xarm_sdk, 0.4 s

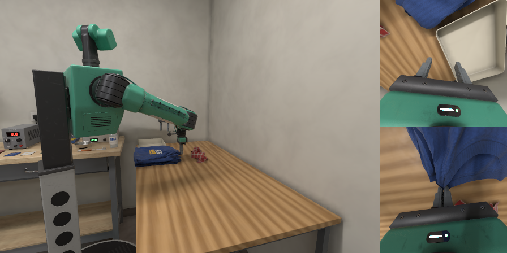R 644 51 74, 0 0 -100, 41 91 0, 3. L 718 406 194, 0 0 -100, -54 84 0, 60. Base. Camera -156 -997 477, 64 76 -15, 76 -64 1
right.set_servo_cartesian([644.3, 51.1, 74.1, -179.9, -0.1, 156.1])
right.set_gripper_position(23)
left.set_servo_cartesian([717.8, 405.6, 193.9, -180.0, -0.2, -147.0])
left.set_gripper_position(463)
base.move(0.0, 0.0, 0.0)

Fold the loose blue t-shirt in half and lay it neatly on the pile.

right.set_servo_cartesian([651.6, 66.6, 67.5, -179.9, -0.1, 156.1])
right.set_gripper_position(40)
left.set_servo_cartesian([717.9, 405.7, 193.8, -180.0, -0.2, -147.0])
base.move(-0.1, 0.0, 0.0)
